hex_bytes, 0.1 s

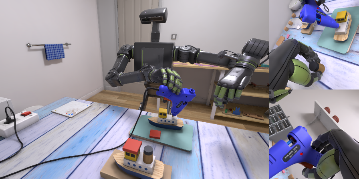R 129 175 433, -8 47 -88, 48 -75 -45, 44, tips 17 9 124, 22 67 125, 4 69 126, -14 72 122, -28 65 109. L 333 223 457, 0 100 0, 86 0 50, 18, tips 15 -28 124, 24 -61 126, 7 -62 126, -10 -43 56, -22 -42 51. Base. Camera 370, 0 34 94, 100 0 0

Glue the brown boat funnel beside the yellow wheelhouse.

7F78087FA800800800B24800800800800800800800800800800800800800800800800800800800800800F79800800800800800800800800800800800800800800800800800800
